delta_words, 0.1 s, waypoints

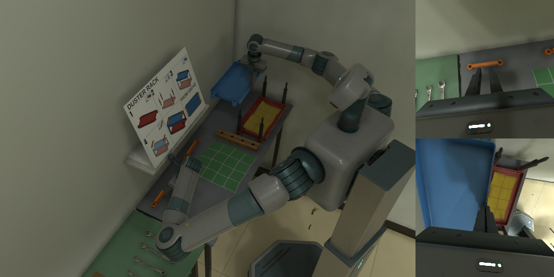R 219 1268 1610, 0 100 0, 88 0 -48, 2. L -193 1381 1031, -46 86 24, 47 0 88, 20. Base. Camera 1474, -1 72 69, 100 1 0

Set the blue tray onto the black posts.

R right 43 up 1 near 25 ccw 1 close 2 L up 1 tipaway 0 B500500500
